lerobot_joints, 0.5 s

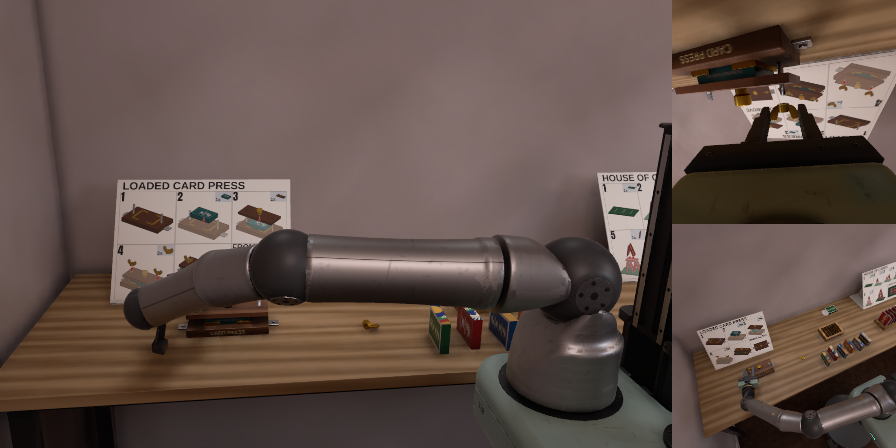R joints 2 84 -52 58 -30 52 -66, 596 -479 848, -25 -93 -27, 96 -26 1, 39. Torso joints 495. Base. Camera 451 680 1334, -12 -95 -28, -99 13 1
{"j1.pos": 1.6, "j2.pos": 84.2, "j3.pos": -51.8, "j4.pos": 58.1, "j5.pos": -29.7, "j6.pos": 51.6, "j7.pos": -65.8, "grip.pos": 35, "t1.pos": 495.0, "forward.pos": 0.0, "left.pos": 0.0, "turn_left.pos": 0.0}

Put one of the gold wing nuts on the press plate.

{"j1.pos": 2.0, "j2.pos": 86.0, "j3.pos": -52.2, "j4.pos": 56.6, "j5.pos": -29.9, "j6.pos": 52.2, "j7.pos": -64.5, "grip.pos": 26, "t1.pos": 495.0, "forward.pos": 0.0, "left.pos": -0.1, "turn_left.pos": 0.0}
